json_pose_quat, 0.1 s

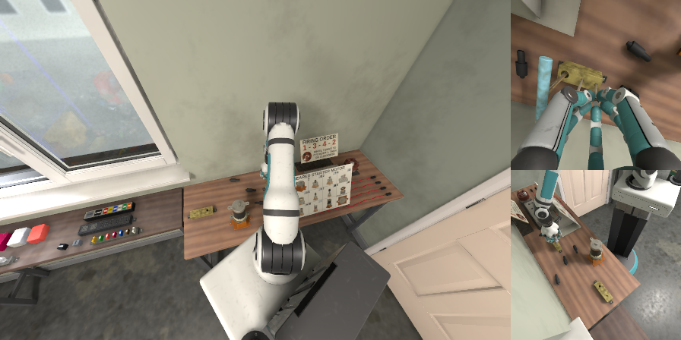R 460 -366 134, 0 0 -100, 86 50 0, 14, tips 0 -15 146, 14 -5 147, 9 12 146, -9 12 146, -15 -5 147. Base. Camera 1 134 1008, 49 -42 -77, -65 -76 0
{"arm": {"position": [0.460, -0.366, 0.134], "rotation": [0.001, 0.498, 0.867, -0.001], "gripper": 0.014, "thumb": [0.000, -0.015, 0.146], "index": [0.014, -0.005, 0.147], "middle": [0.009, 0.012, 0.146], "ring": [-0.009, 0.012, 0.146], "little": [-0.015, -0.005, 0.147]}, "base": [0.000, 0.000, 0.000]}

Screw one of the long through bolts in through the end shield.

{"arm": {"position": [0.459, -0.366, 0.133], "gripper": 0.013, "thumb": [0.000, -0.013, 0.146], "index": [0.012, -0.004, 0.147], "middle": [0.008, 0.011, 0.146], "ring": [-0.008, 0.011, 0.146], "little": [-0.013, -0.004, 0.147]}}
